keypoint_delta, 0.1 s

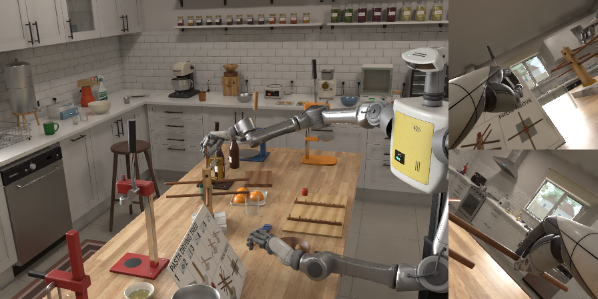R -108 684 2066, -51 86 -3, -86 -51 -4, 6, tips 16 39 136, 25 61 135, 8 61 134, -11 43 72. L 87 828 1396, -66 57 49, 52 81 -25, 0, tips 27 -88 110, 25 -98 118, 5 -91 120, -14 -84 114. Base. Camera 942, -1 31 95, 100 4 0

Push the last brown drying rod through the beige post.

R500501497495496501504502501t507534486i497485493m498486493r500500500 L500500500t501497498i500504499m500500500r500500500
